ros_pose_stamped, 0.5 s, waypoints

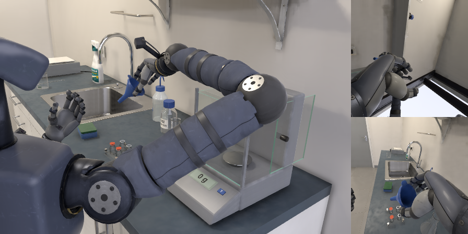R 507 -151 288, 13 58 -81, 93 22 30, 62, tips 15 10 124, 21 87 125, 4 87 125, -12 82 122, -28 83 109. L 386 36 266, -43 -37 83, -89 34 -31, 44, tips 15 -17 124, 21 -76 125, 4 -76 125, -13 -78 121, -28 -78 110. Camera -433 -419 563, 92 14 -36, 16 -99 2
right_pose: {position: {x: 0.5066, y: -0.1515, z: 0.2883}, orientation: {x: -0.556, y: -0.771, z: -0.287, w: 0.123}}
right_gripper: {position: 0.0622}
right_thumb: {thumb_x: 0.0154, thumb_y: 0.0097, thumb_z: 0.1243}
right_index: {index_x: 0.0209, index_y: 0.0866, index_z: 0.1255}
right_middle: {middle_x: 0.0036, middle_y: 0.0871, middle_z: 0.1255}
right_ring: {ring_x: -0.0123, ring_y: 0.0816, ring_z: 0.1217}
right_little: {little_x: -0.0278, little_y: 0.0830, little_z: 0.1092}
left_pose: {position: {x: 0.3856, y: 0.0357, z: 0.2662}, orientation: {x: 0.021, y: -0.295, z: 0.575, w: 0.763}}
left_gripper: {position: 0.0440}
left_thumb: {thumb_x: 0.0148, thumb_y: -0.0169, thumb_z: 0.1245}
left_index: {index_x: 0.0213, index_y: -0.0757, index_z: 0.1250}
left_middle: {middle_x: 0.0040, middle_y: -0.0761, middle_z: 0.1250}
left_ring: {ring_x: -0.0127, ring_y: -0.0775, ring_z: 0.1213}
left_little: {little_x: -0.0279, little_y: -0.0782, little_z: 0.1096}

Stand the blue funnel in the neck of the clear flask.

right_pose: {position: {x: 0.5541, y: -0.1954, z: 0.2752}, orientation: {x: -0.533, y: -0.834, z: -0.138, w: 0.039}}
right_gripper: {position: 0.0467}
right_thumb: {thumb_x: 0.0159, thumb_y: 0.0220, thumb_z: 0.1234}
right_index: {index_x: 0.0212, index_y: 0.0786, index_z: 0.1253}
right_middle: {middle_x: 0.0040, middle_y: 0.0824, middle_z: 0.1244}
right_ring: {ring_x: -0.0124, ring_y: 0.0814, ring_z: 0.1216}
right_little: {little_x: -0.0278, little_y: 0.0836, little_z: 0.1092}
left_pose: {position: {x: 0.3857, y: 0.0348, z: 0.2665}, orientation: {x: 0.020, y: -0.296, z: 0.576, w: 0.762}}
left_gripper: {position: 0.0449}
left_thumb: {thumb_x: 0.0149, thumb_y: -0.0170, thumb_z: 0.1245}
left_middle: {middle_x: 0.0040, middle_y: -0.0760, middle_z: 0.1250}
left_ring: {ring_x: -0.0126, ring_y: -0.0767, ring_z: 0.1213}
left_little: {little_x: -0.0283, little_y: -0.0783, little_z: 0.1093}
